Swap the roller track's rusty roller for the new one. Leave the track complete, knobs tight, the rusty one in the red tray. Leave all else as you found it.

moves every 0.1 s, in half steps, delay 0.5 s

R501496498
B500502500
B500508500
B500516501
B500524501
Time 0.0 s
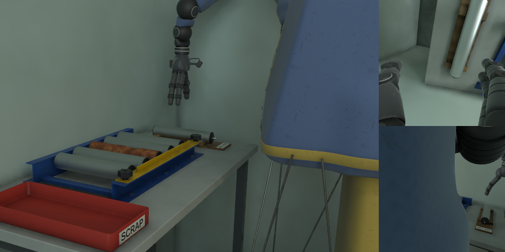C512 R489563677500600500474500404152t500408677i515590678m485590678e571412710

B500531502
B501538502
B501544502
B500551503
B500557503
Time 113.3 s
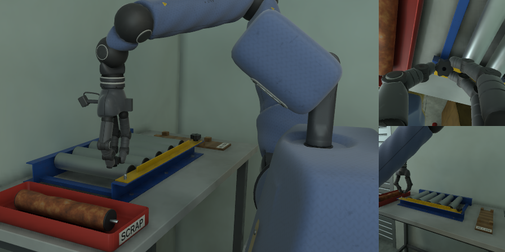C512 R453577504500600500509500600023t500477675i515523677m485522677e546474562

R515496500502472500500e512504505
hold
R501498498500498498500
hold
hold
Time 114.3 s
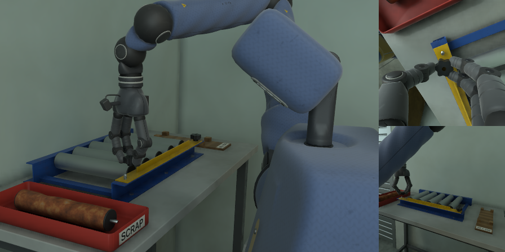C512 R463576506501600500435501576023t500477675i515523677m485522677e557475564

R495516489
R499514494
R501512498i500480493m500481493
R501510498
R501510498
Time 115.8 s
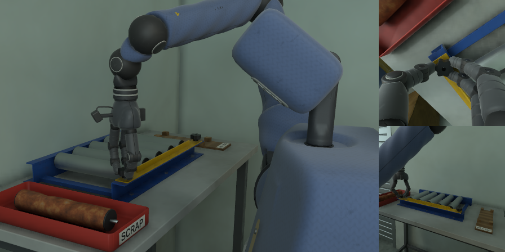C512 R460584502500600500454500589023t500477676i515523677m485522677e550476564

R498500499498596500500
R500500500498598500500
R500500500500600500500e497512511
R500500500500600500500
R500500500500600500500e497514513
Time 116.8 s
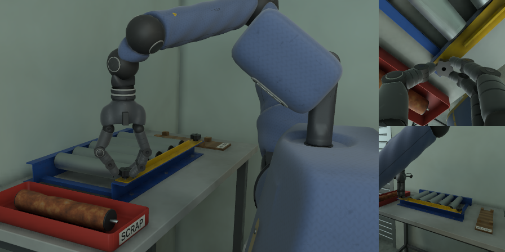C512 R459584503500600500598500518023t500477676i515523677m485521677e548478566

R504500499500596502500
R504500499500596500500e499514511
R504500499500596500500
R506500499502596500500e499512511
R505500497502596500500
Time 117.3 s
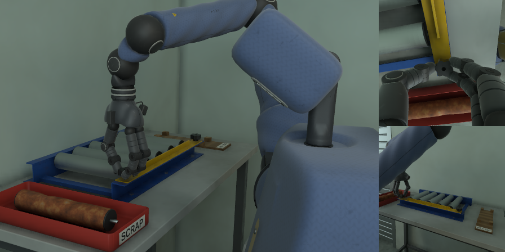C512 R459584503500600500580500440023t500477676i515522677m485521677e547480568

R505500497500594500500
R505500497500594502500e501510510
R505500497502596501500
R505500495502596500500e496510507
R505500495500596500500
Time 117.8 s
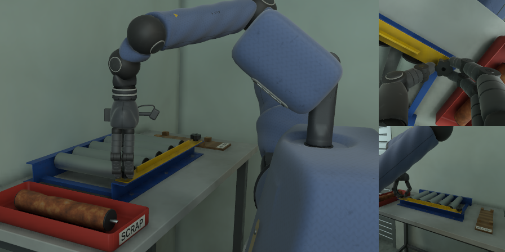C512 R460584504500600500494500400023t500477676i515522677m485521677e547482569

R503500495500596500500
R502500493500594500500e493506506
R502500493502594500500
R502500493500594500500e494510508
R502500493500580500500
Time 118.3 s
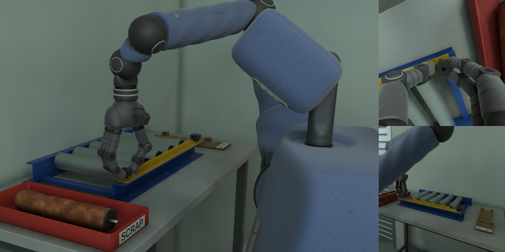C512 R460584504500600500420500441023t500476676i515522677m485521677e547483570

R501500496500544500500
hold
hold
Rt500520492i500484494m500485495
R501500496500498498500t500509497i500493498m500494498e506494492
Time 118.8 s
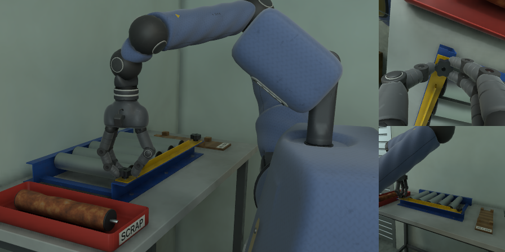C512 R461584503500600500401500516023t500477676i515522677m485521677e546483571

R501500496500496498500t500499500i500501500m500501500e511486487
R501500496500494500500t500498500i500502500m500502500e512486489
R501500496500492500500t500497500i500503500m500503500
R501500498500484500500t500497500i500503500m500503500
R501498498500454500500t500493500i500507500m500509500
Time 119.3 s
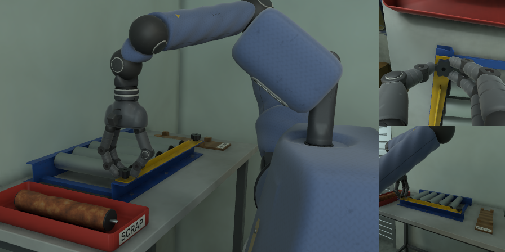C512 R461584503500600500406500535023t500476676i515522677m485521677e546484571

R501496498500422500500
R501496498500406500500t500496501i500505501e504500499
R501498498500406500500
R502498500500406500500
R501496498500404500500t500499500e502500501
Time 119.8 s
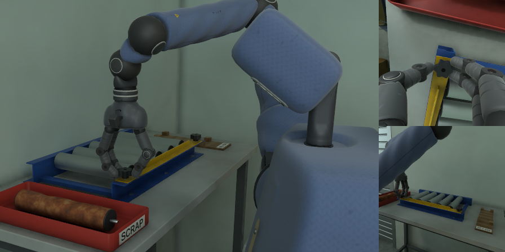C512 R460584503500600500404500528030t500473676i515526677m485525678e548480568

R501496498500404500500
R501498498500404500500
R501498498500406500500e504502501
R501498498500406500500
R501498498500406500500
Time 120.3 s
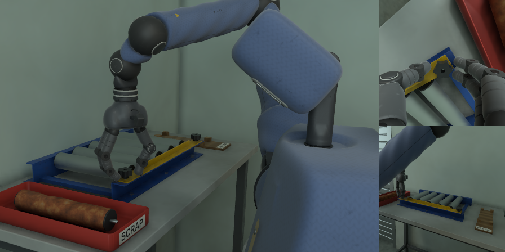C512 R461584503500600500418500443044t500467677i515532678m485533678e549479567

R501496498500406500500e503502503
R501498498500406500500
R501498498500406500500e501506506
R501498498500406500500e497514513
R501498498500406500500
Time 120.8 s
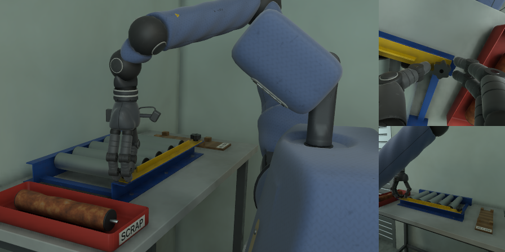C512 R461584503500600500493500400044t500466677i515533678m485533678e550478566

R501498498500406500500e502506508
R503496497500406502500
R501498498500406500500
R501498498500406500500e502502501
R501498498500406500500
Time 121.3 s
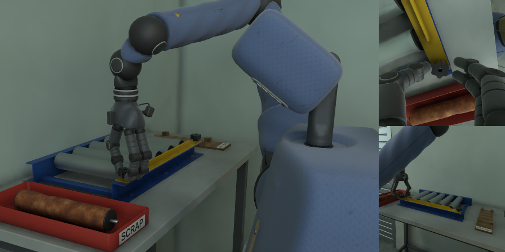C512 R461584503500600500573500431044t500466677i515533678m485533678e550478566

R501498498500406500500
R501496498500404500500e502502501
R501496498500406500500
R501498498500406500500
R501496498500406500500
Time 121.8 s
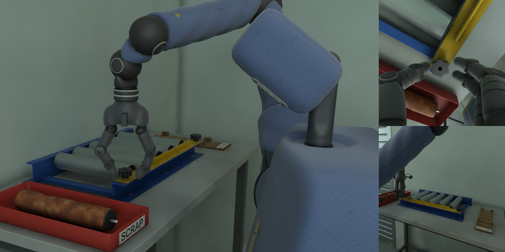C512 R461584503500600500599500512044t500466677i515533678m485533678e550477566

R501496498500406500500e503502503
R501498498500404500500
R501500498500406500500
R501496498500406500500
R501496498500404500500e505504503
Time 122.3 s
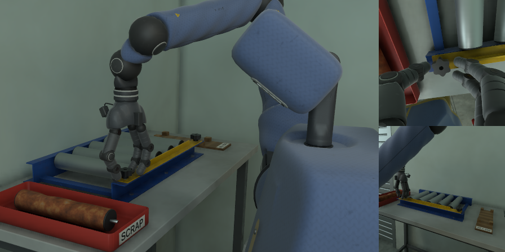C512 R461584503500600500554500584044t500466677i515533678m485533678e551476564

R501498498500408500500
R501498498500438500500
R501496498500474500500
hold
hold
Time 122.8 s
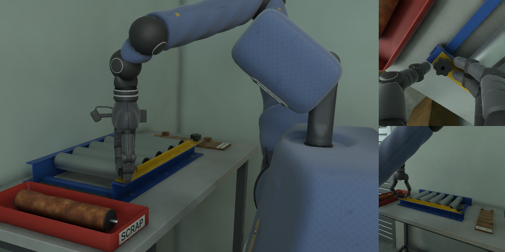C512 R461584503500600500469500595044t500466677i515533678m485533678e552474563

R498496499500504500500t500503500i500497500m500498500
R494492500500508500500t500511500i500489500m500490500
R496492499500508500500t500512500i500488500m500489500
R500496498500506500500t500507500i500490500m500489500
R501498498500508500500t500499500m500496501
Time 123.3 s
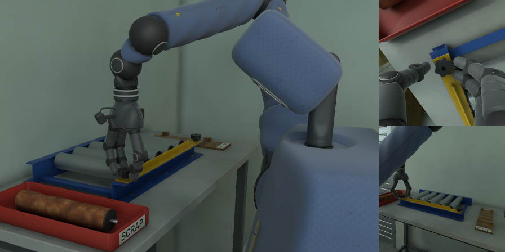C512 R461584503500600500436500577044t500466677i515533678m485533678e552474562

R501498498500516500500t500506498i500496499m500498499e495512514
R501498498500546500500t500517494i500490496m500491496e489522523
R501500498500578500500t500523491i500485494m500486494
R501498498500596500500e496516516
R501496498502598500500t500523491i500484494m500486495
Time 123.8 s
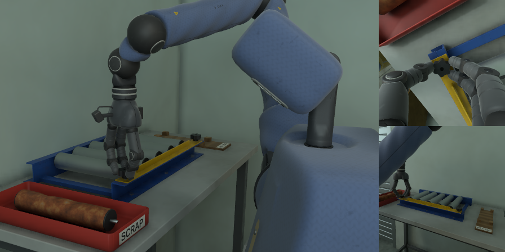C512 R460583503500600500441500580026t500474677i515522679m485523678e552474562

R502498500502598500500t500525489i500481492m500484494
R501498498502600500500t500526489i500480492m500483494e497512511
R501496498500598502500
R502496500500598502500
R503496497500598500500e499510511
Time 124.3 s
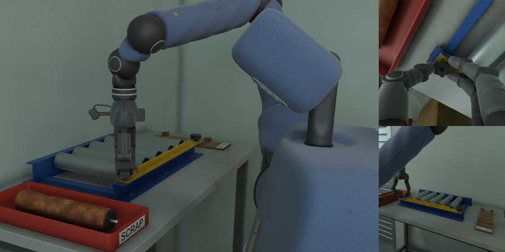C512 R460584503500600499496501600023t500476676i515521678m485522677e550477565

R501496498500598500500
R501496498500596500500
R503496497502598500500e498510509
R503496497502600500500
R501496498500600500500
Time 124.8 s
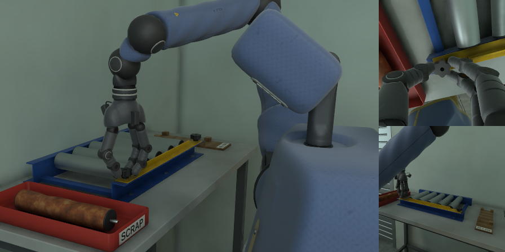C512 R460584503500600500577501564022t500476676i515521678m485522677e549478566

R501496496500596502500e499510511
R501496496500598502500
R501496496500598500500
R501496496500598500500e496510507
R501496496500596500500
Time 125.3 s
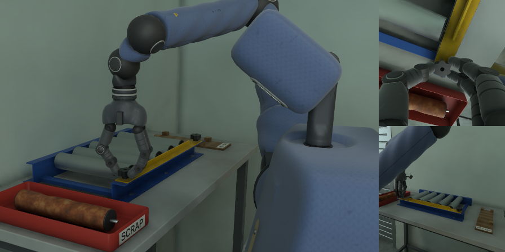C512 R460584503500600500598500479022t500476676i515521678m485521677e548479567

R501496496500598500500
R501496496500596500500e496510507
R499496496500598500500
R499496496500598500500
R499496496502596501500e496510507
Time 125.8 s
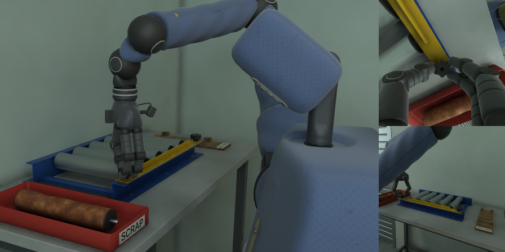C512 R460584503500600500544500410022t500476676i515521678m485521677e548480568

R499496496502598501500
R499496496500598500500
R499496496500598500500e497510511
R500496498500596500500
R498496499500596502500
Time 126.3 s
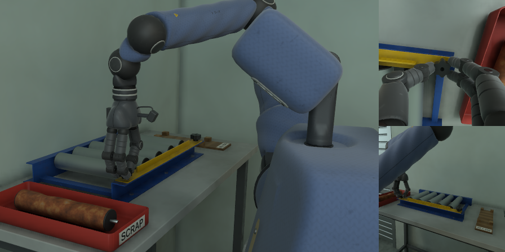C512 R460584503500600500456500410022t500476676i515521678m485521677e547481569

R500496498500598502500e500510506
R500496498500586500500
R498496499500550500500
hold
R500496498
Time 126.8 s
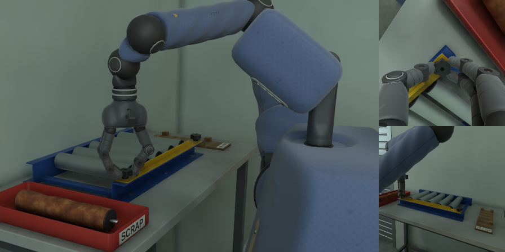C512 R460584503501600500402501479022t500476676i515521678m485521677e546483570

hold
Rt500517493i500487495m500489496
R500496498500498500500t500504499i500497499m500497499
R500496498500496500500t500499500i500501500m500501500e509492494
Rt500498500i500502500m500502500e514484488
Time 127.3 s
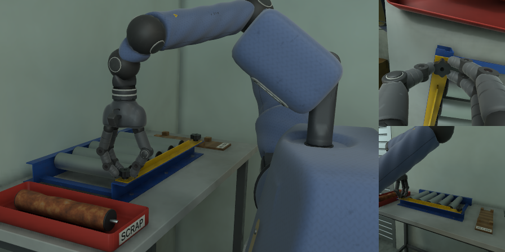C512 R460584503500600500404500528022t500476676i515521678m485521677e545483570

R501498498500494500500t500498500i500504500m500504500
R501498498500490500500t500496500i500507500m500506500e507496496
R502498500500478500500t500492499i500509500m500510500
R501496498500448502500t500494500m500507501
R501496498500418502500t500497500
R501498498500408500500e502500501
R501498498500406500500
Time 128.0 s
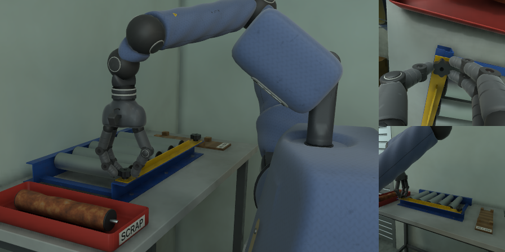C512 R460584503501600500403501525030t500472677i515524678m485525677e547480568

R501498498500404500500
R501498498500404500500e502502500
R501496498500406500500
R501496498500404500500
R501496498500406500500e502500501
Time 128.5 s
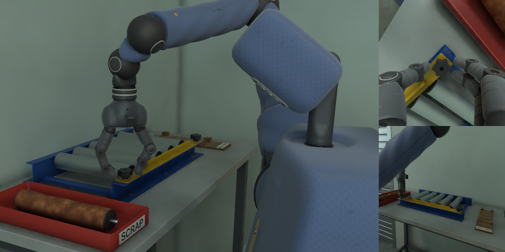C512 R460584503500600500407500464044t500466677i515532678m485533678e548479567

R501498498500406500500
R501500498500406500500
R501498498500406500500e501506504
R501496498500404500500e495516514
R501498498500406500500
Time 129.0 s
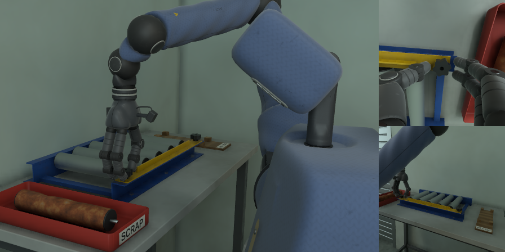C512 R460584503500600500469500405044t500466677i515533678m485533678e549477566

R501498498500406500500e501504506
R501496498500406502500
R501496498500406502500
R501498498500404500500e502502501
R501498498500406500500
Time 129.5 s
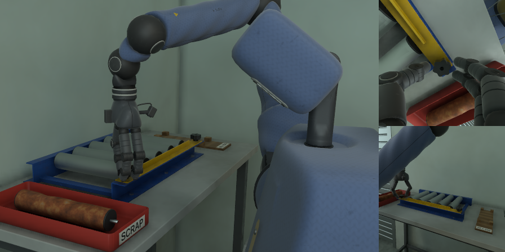C512 R460584503500600500554500416044t500466677i515533678m485533678e549478566

R501498498500406500500
R501496498500406500500e502500500
R501496498500406500500
R501498498500404500500
R501498498500406500500e504500501
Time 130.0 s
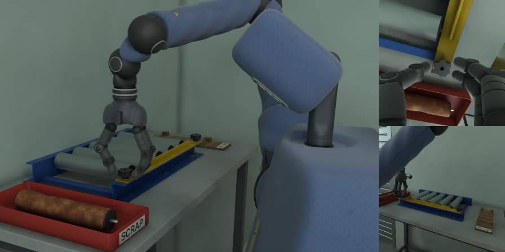C512 R460584503500600500598500479044t500466677i515533678m485533678e550477565

R501498498500406500500
R501498498500406500500
R501496498500404500500e505500503
R503496497500406500500
R501498498500406500500
